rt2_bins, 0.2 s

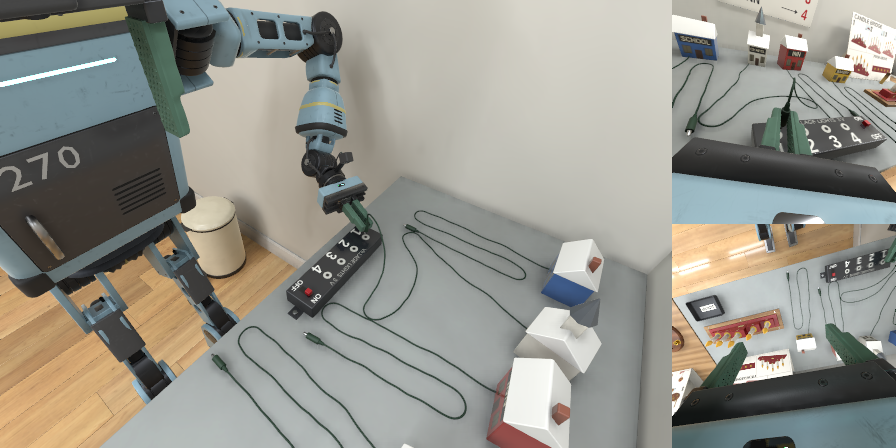R 427 -65 1284, 0 0 -100, 0 100 0, 110. L 383 367 893, 92 -34 -22, -35 -94 0, 11. Base. Camera 662 -116 1390, -44 59 -67, 79 61 2

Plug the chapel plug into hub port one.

0 128 128 128 128 128 128 0 128 130 122 128 128 128 255 128 128 128
